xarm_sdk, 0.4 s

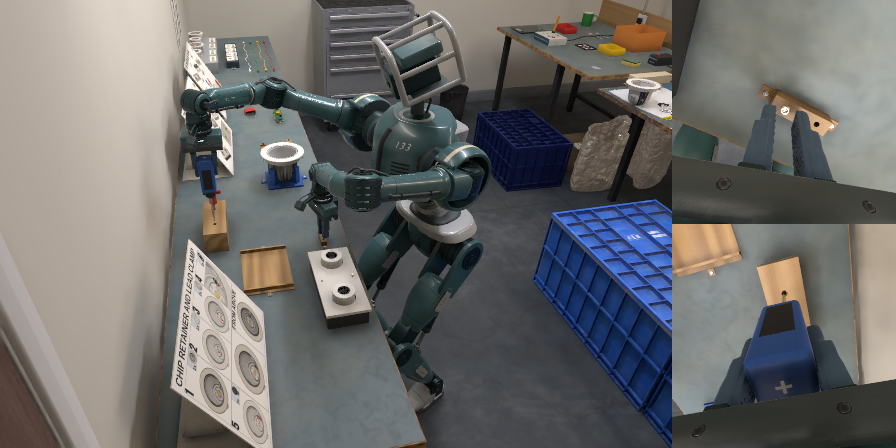R 580 -260 257, 0 0 -100, 93 -36 1, 42. L 301 -74 46, -1 1 -100, -8 -100 -1, 16. Base. Camera 950 1037 971, -44 -70 -57, -85 53 0
right.set_servo_cartesian([579.7, -260.0, 256.9, 179.7, 0.1, 69.2])
right.set_gripper_position(323)
left.set_servo_cartesian([300.7, -74.4, 45.6, -179.7, 0.5, -4.7])
left.set_gripper_position(124)
base.move(0.0, 0.0, 0.0)

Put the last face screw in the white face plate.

right.set_servo_cartesian([579.6, -259.9, 258.0, 179.7, 0.1, 69.2])
right.set_gripper_position(247)
left.set_servo_cartesian([300.7, -74.6, 29.1, -179.8, 0.4, -4.7])
